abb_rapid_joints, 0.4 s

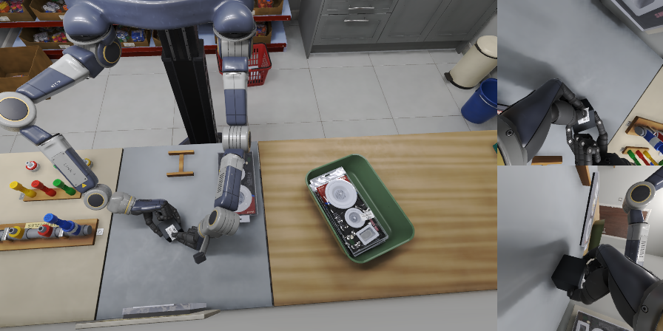R joints 30 89 -133 73 26 36 -11, 569 -34 46, 67 48 -57, -58 82 0, 36, tips 17 11 124, 16 79 125, 6 45 63, -10 43 55, -22 42 51. L joints -2 55 -9 42 42 -91 74, 607 -5 60, -27 -90 -34, -35 -24 91, 0, tips 15 -41 125, 17 -51 125, 6 -44 66, -10 -40 59, -21 -40 53. Torso joints 598. Base. Camera 809 203 951, -45 4 -89, 5 100 2
T_ROB_R: MoveAbsJ [29.7,89.2,-133.1,72.5,25.5,35.7,-11.4], vmax, fine, tool0;
T_ROB_R: g_MoveTo 36.1;
T_ROB_R: Set_thumb [16.7,11.1,124.4];
T_ROB_R: Set_index [16.5,79.4,125.4];
T_ROB_R: Set_middle [6.3,44.9,62.5];
T_ROB_R: Set_ring [-10.2,43.4,55.5];
T_ROB_R: Set_little [-22.1,42.1,50.7];
T_ROB_L: MoveAbsJ [-2.3,55.0,-8.7,41.7,41.8,-90.9,74.1], vmax, fine, tool0;
T_ROB_L: g_MoveTo 0.0;
T_ROB_L: Set_thumb [14.6,-40.7,125.1];
T_ROB_L: Set_index [16.7,-51.3,125.5];
T_ROB_L: Set_middle [6.2,-43.7,66.0];
T_ROB_L: Set_ring [-9.6,-40.0,59.2];
T_ROB_L: Set_little [-21.3,-39.8,53.4];
Set_torso [597.8];
Set_base [0.0,0.0,0.0];

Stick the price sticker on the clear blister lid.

T_ROB_R: MoveAbsJ [29.7,89.4,-133.1,72.6,25.5,35.8,-11.3], vmax, fine, tool0;
T_ROB_R: g_MoveTo 21.0;
T_ROB_R: Set_thumb [17.3,46.9,116.3];
T_ROB_R: Set_index [19.2,45.5,116.0];
T_ROB_R: Set_ring [-10.5,42.9,55.7];
T_ROB_R: Set_little [-21.7,42.0,50.7];
T_ROB_L: MoveAbsJ [-2.2,54.9,-8.8,42.1,41.6,-90.8,74.4], vmax, fine, tool0;
T_ROB_L: Set_thumb [15.7,-50.9,122.0];
T_ROB_L: Set_index [17.5,-46.5,123.7];
T_ROB_L: Set_middle [6.2,-44.4,64.2];
T_ROB_L: Set_ring [-10.1,-41.4,57.5];
T_ROB_L: Set_little [-21.4,-41.5,52.0];
Set_base [0.1,-0.1,0.0];
